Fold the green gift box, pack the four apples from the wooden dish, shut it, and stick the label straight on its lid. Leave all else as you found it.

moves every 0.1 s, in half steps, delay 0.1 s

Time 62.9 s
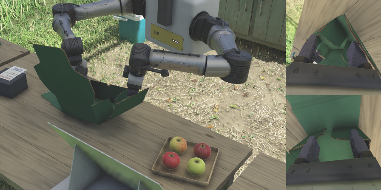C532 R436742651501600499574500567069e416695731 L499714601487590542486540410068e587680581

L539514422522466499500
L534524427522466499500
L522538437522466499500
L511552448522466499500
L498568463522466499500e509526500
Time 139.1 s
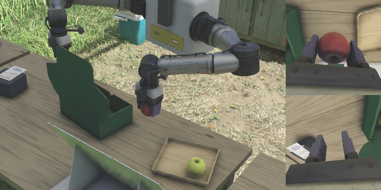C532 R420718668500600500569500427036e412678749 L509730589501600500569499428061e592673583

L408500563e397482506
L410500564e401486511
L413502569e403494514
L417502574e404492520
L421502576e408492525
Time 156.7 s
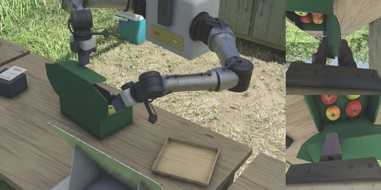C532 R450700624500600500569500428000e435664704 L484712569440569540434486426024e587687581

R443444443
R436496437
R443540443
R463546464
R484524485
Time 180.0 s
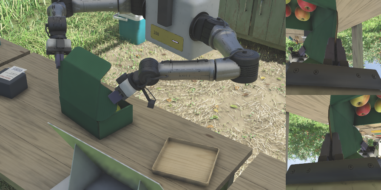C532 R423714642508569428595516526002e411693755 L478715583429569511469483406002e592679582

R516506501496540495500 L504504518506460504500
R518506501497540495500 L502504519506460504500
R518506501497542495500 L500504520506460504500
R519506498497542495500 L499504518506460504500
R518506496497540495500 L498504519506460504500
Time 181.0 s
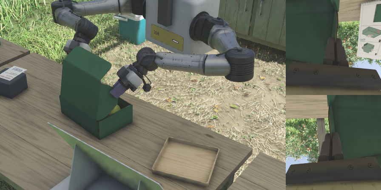C532 R432715641462564433590507456002e412696745 L478716593431563466539493408002e588678581

R515504489495540494500e512500446 L490504516508462503500e444496502
R515504489495540494500 L489504514508462503500e440498504
R514504487496540495500 L489504514508462503500e441494505
R512504488497536495500 L488502512508462503500
R507502492498524496500 L493502508504476500500
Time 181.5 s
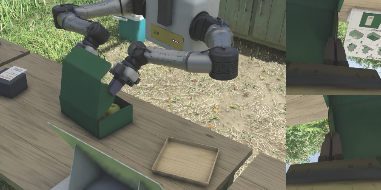C532 R436716638443563447569500427002e416696731 L476716596443562447568500427002e575677582

L497502503
R502504499
hold
R503504501500500500500 L501504502502500499500
R507508506494498505500 L504508505495500504500
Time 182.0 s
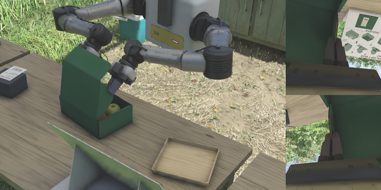C532 R436716637440563450563499423002e418696727 L475716597447563443573501432002e570676583

R511514510488498512500 L511514510490502511500
R516522515482498519500 L516522515483502517500
R517526517480500523500 L518526516481500520500
R517528517480500523500 L517528517480500523500
R516528515479500521500e503528505 L516528515480500523500
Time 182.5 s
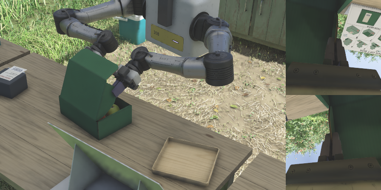C532 R440720640433546442564498423003e417701729 L478720600438546436573502431002e571682582

R515528513479500521500e503524503 L513528514479500521500
R512526512481500520500 L512526512481500520500
R510522511482500517500 L509524509483500517500
R508518507486500513500 L505518506488500512500e490520502
R504510505491500509500 L502512504493500508500
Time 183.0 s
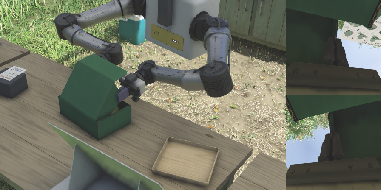C532 R443726643427522436565497424002e418708730 L482727603432522430572503431002e570692582

L501504502
R500500500
hold
R500500500500500500514 L500500500502500499514
hold
hold
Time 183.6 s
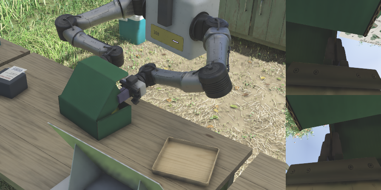C532 R443727644426519435565496424002e419709730 L482728603431519430572504430002e569694582

hold
hold
hold
hold
R503500503 L502500504
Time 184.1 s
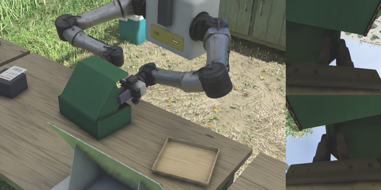C532 R443727644426519435565496424016e419709730 L482728603431519430572504431016e569693582

R508498507 L508498507
R520494519501498502500 L520494519497502499500
R530492532503496503500e495492504 L533492529497504497500
R529492539507490506500e490484516 L541492527493510494500
R518492538510484508500e485476529 L541492516491516491500
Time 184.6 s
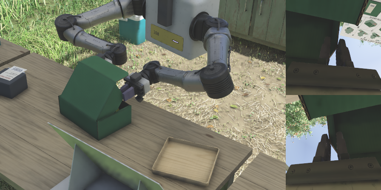C532 R448726649427519434567498426016e418709730 L487726608430519431570502429016e571694582

R496494535516480506500 L534494493493520485500
R476494533521478501500 L531496472497522479500
R460494536524476500500 L533494458500526476500e615456506
R454494539527474496516 L536494455501528473516
R462494531529476491500 L528494461506524471500
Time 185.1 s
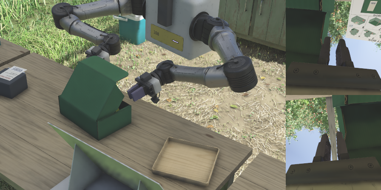C532 R444724658440529425580512441016e413701745 L496725603421529445554489417016e591687581

R473494519529480487500e492442563 L516494473513520470500
R482492508528484480500 L505492482517516470500
R486494502531488477500 L500494487521514468500
R491496500531488477500 L499496489522512468500e505468506
R491498500531488477500 L500494491522512468500e503470505
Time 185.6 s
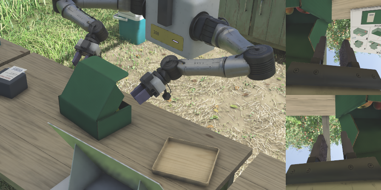C532 R438723662459556428590512457032e411688761 L499724597425556463536488408032e606677584

R491498500530488475500 L499494494522512468500
R490498498529486478500 L499492494520514471528
R487498491519476484500 L497488495509522481500e499482503
R483502486507466492500 L499490494498530492500
R478506481501462497500 L501490497492536497500
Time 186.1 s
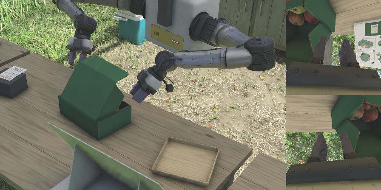C532 R435723660481576438597504475032e411679763 L498721595436575482520494402032e606669586

R477508480499460498500 L501486497491538500500
R477508475501460497500 L501484497489540501500e514516502
R479508474501460497500 L500482496489540501500
R482508475500458500500 L499482498489540501500
R481510478500458500500 L499480498490538502500
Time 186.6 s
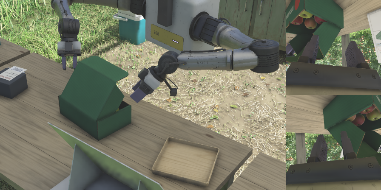C532 R430724654505577436600501510032e411680764 L499717594433574499486486402060e610672586

R481508478499460498500 L500482500489538501500
R483508477501460497500 L500484500489540501500
R485508478502464499500e500516471 L500484500491540500500
R487506482500470500500 L500484500492538502500
R493504490500482500500 L500486500492534502500
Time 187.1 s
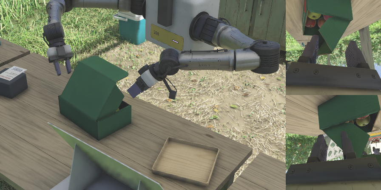C532 R425726649527577442591500542032e411685758 L499713594435574516454478414060e610673586

L500490500492528502500
L501492502494518501500
hold
L500500500
hold
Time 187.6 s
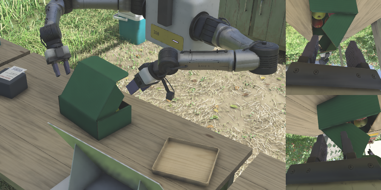C532 R424727648530577443588500547032e411687756 L499711594438575523440473424060e609673586

R497500497500498500500 L498496501
R483508483499492498500 L494478507496506500500
R466516465497486499500 L487454515491512500500e485474500
R451524446497478497500 L476432524486518502500e472460502
R440526433497472497500 L467424533481522502500e461456501
R440532433497470497500 L456438547479524503500e447456500
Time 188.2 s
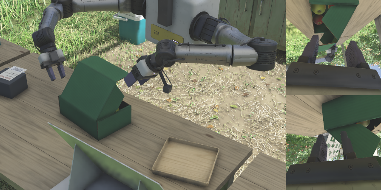C532 R418729642536576446583500555032e412691748 L496703597439576523435469430060e606669586

R447530434497472497500 L448460555481524502500e438458500
R469538437497472497500 L443480562483524501500e430462502
R497542437497470497500 L439490564483522501500e427464503
R521550442497470497500 L438498566484522503500e421468506
R541548446497472497500 L435500570482522504500
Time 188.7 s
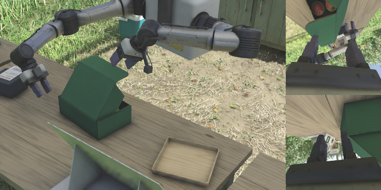C532 R408738625552573455566499575032e422700719 L483693611443579522423458452060e590658586

R545542464497480499500 L433504575481522502500
R540524492498490501500 L432508578481524502500e406470521
R525510515 L431516580481524502500e406474526
R508502518 L433522579481524502500e408478530
L440526574481522502500e411484530
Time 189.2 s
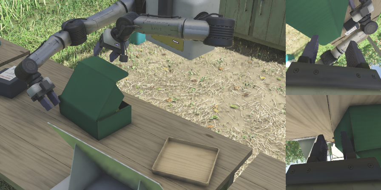C532 R418747619559571462554500584032e429705708 L466694630446581521417450476060e567651591

L446524565484520503500e419488531
R503500497 L460526552488516503500
L478536528494510501500
L491540504
L496538491
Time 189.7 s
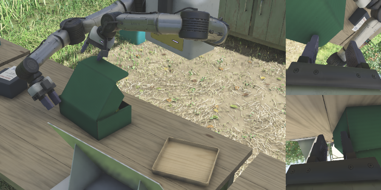C532 R418747620559571462554500584032e428705710 L454702645448583519415447496060e548649597

L490532487
L485530483
L480524481e489512501
L479518479
L483512482
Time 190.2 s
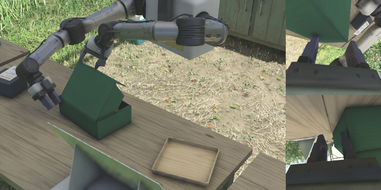C532 R418747620559571462554500584032e428705710 L451710642448583519415448496061e546654596

L490508489
hold
hold
hold
hold
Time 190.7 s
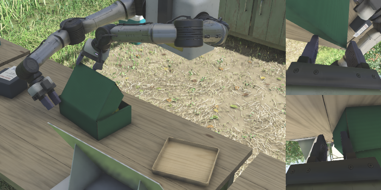C532 R418747620559571462554500584032e428705710 L449711640448583519415448496060e545655596

hold
L508518507
L516536515497500503500
L521546517493500508500
L517548514488500512500
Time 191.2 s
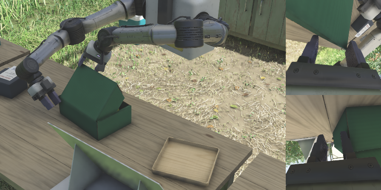C532 R418747620559571462554500584032e428705710 L451715642447583518416446496061e545656596

L515542513483500517500
L514540511482500517500
L511538510480500518500
L510534507482500517500
L506526504486500513500e494526492
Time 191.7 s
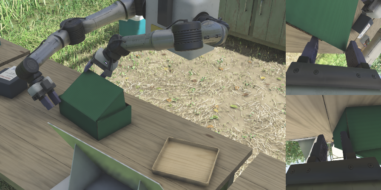C532 R418747620559571462554500584032e428705710 L455726646435576507424435505061e544658595

L503518503493500508500e494518496
L507510506
L510506508
L511502510
L510502508
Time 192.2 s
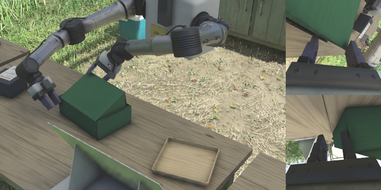C532 R418747620559571462554500584032e428705710 L457729648432573504428431507060e543662594

L508502507
L507504506
L505512506
L508520507503500497500
L508526507
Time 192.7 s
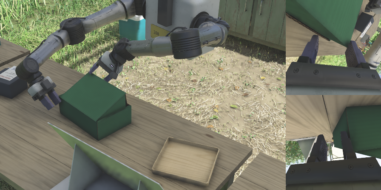C532 R418747620559571462554500584032e428705710 L459730649431573504428431507060e543664594

L505528506505500496500
L504528505
L501524502
L500522500
L499518498
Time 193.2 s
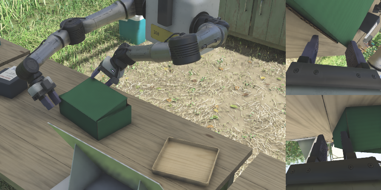C532 R418747620559571462554500584032e428705710 L460737650433574506426433506060e542669593

hold
hold
hold
hold
hold
